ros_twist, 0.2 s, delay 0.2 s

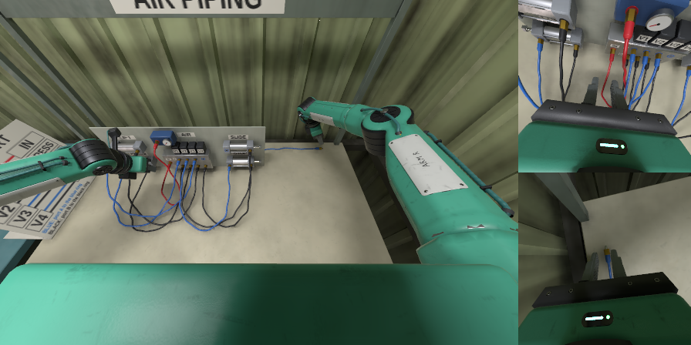R 789 -310 63, 0 -50 -87, -100 1 0, 24. L 522 412 163, 50 -1 -87, 0 -100 0, 24. Base. Head 0 53. Camera 130 2 669, 60 0 -80, 0 -100 0

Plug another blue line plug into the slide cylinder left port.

right_twist: {linear: {x: -0.004, y: 0.000, z: -0.087}, angular: {x: 0.00, y: 0.00, z: 0.00}}
right_gripper: {position: 0.024}
left_twist: {linear: {x: 0.000, y: 0.000, z: 0.000}, angular: {x: 0.00, y: 0.00, z: 0.00}}
left_gripper: {position: 0.024}
cmd_vel: {linear: {x: 0.000, y: 0.000}, angular: {z: 0.00}}
head: {pan: 0.00, tilt: 0.00}
